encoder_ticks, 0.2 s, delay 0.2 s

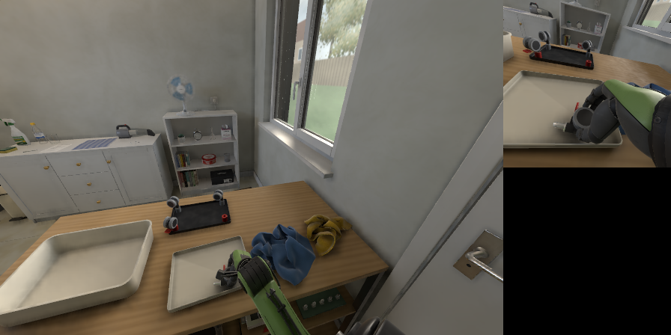R joints -4 10 129 -85 48, 459 -196 804, 21 29 -93, 81 -59 0, 42, tips 15 19 124, 24 76 125, 6 76 125, -10 40 61. Torso joints 635. Base. Head -35 28. Camera 125 -52 1419, 73 -51 -47, -57 -82 0
2005,2164,3519,1085,2592,42,15,19,124,24,76,125,6,76,125,-10,40,61,635,0,0,2048,1651,2365

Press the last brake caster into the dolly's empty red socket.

2006,2161,3523,1080,2591,27,19,53,113,22,56,121,6,58,120,-10,41,57,635,0,0,2048,1651,2365
